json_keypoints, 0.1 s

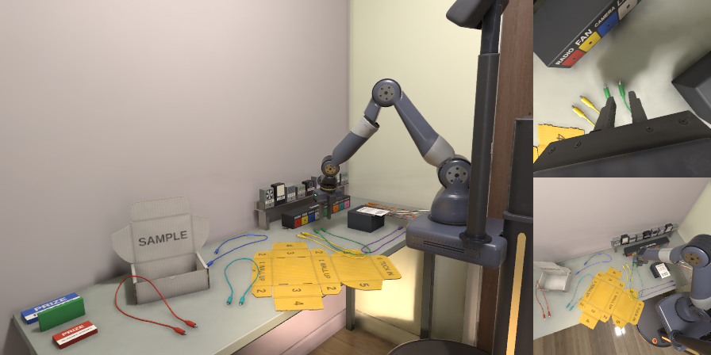R 502 160 67, 18 -8 -98, -40 -92 0, 26. Base. Camera -391 1384 549, 69 -69 -20, -71 -70 -4
{"arm": {"points": [480.3, 169.7, 184.7, 511.4, 181.3, 67.1, 493.3, 139.5, 67.0]}, "base": [0.0, 0.0, 0.000]}

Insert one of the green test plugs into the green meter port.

{"arm": {"points": [484.1, 169.4, 164.1, 515.2, 180.4, 46.5, 496.5, 138.9, 46.4]}}
